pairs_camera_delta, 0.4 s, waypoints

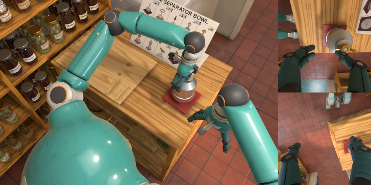R 234 135 785, 0 52 85, -64 -66 40, 126, tips 0 -75 146, 12 74 147, -12 74 147. L 180 -42 971, 0 52 85, 66 -64 40, 53, tips 0 37 146, 12 -33 147, -12 -33 147. Base. Camera 1814, 0 -52 -85

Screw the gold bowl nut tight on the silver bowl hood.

R: position x=+0 y=+0 z=+0 | L: position x=-5 y=-27 z=+17 rotation rx=+0.1 ry=-5.4 rz=-8.6 grip=-4 thumb thumb_x=+0 thumb_y=-4 thumb_z=-1 index index_x=+0 index_y=+0 index_z=+0 middle middle_x=+0 middle_y=+0 middle_z=+0 | base forward=+0 left=+0 turn_left=+0.0
